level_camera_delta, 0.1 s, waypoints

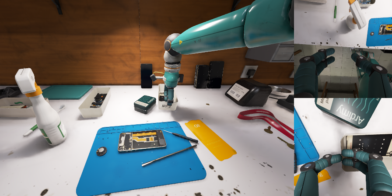R 97 254 420, 1 100 1, 9 -1 100, 0, tips 0 -10 129, 12 5 130, -12 5 130. L -354 -10 166, 0 100 0, 100 0 2, 39, tips 0 29 145, 12 -28 147, -12 -28 147. Base. Head -1 29. Camera 1045, 0 48 88, 100 0 0

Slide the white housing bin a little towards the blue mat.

R517500479500497501500t500503498i500497498m500498498 L500500500501501500501t500500501i500500500m500500500 B501501500 E500497
